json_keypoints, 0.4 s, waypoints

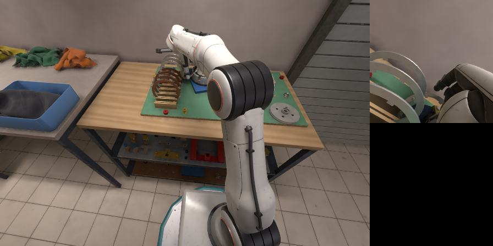R 811 204 841, 20 -18 -96, 97 -10 22, 99, tips 21 -16 175, 21 148 176, 9 62 105, -14 57 94, -30 56 85. Base. Head 5 52. Camera 17 164 1313, 62 6 -78, 9 -100 0
{"arm": {"points": [787.1, 226.0, 956.8, 753.3, 209.8, 828.2, 869.0, 198.0, 854.6], "thumb": [21.3, -15.6, 175.1], "index": [21.4, 148.2, 176.1], "middle": [8.8, 61.7, 105.5], "ring": [-14.1, 56.9, 93.7], "little": [-30.5, 55.8, 84.8]}, "base": [0.0, 0.0, 0.000], "head": [0.093, 0.900]}

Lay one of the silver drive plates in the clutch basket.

{"arm": {"points": [790.1, 223.9, 943.2, 756.5, 207.6, 814.5, 872.1, 195.9, 841.0], "thumb": [21.4, -15.4, 175.6], "index": [21.3, 148.5, 176.9], "middle": [8.8, 61.9, 105.2], "ring": [-14.2, 56.9, 93.7], "little": [-29.9, 55.9, 84.2]}, "base": [0.1, -0.6, 0.000]}
